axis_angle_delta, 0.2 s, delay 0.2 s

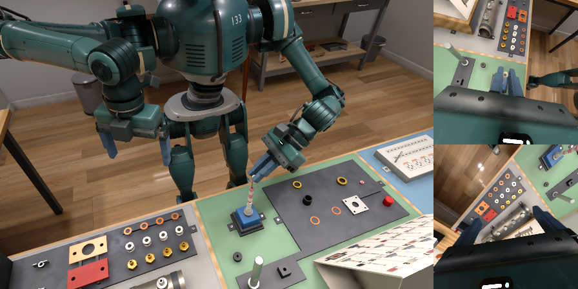R 399 -274 1142, 0 -1 -100, 50 86 -1, 110. L 444 -10 1022, 1 -71 -71, -100 0 -1, 12. Base. Camera 829 -256 1539, -69 25 -68, 34 94 0

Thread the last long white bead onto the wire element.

right position: 0.0 0.1 0.0
left position: -0.1 -0.3 -1.8; rotation: -0.78 -0.40 0.48 0.1; gripper: 0.8
base: 0.0 0.0 0.0
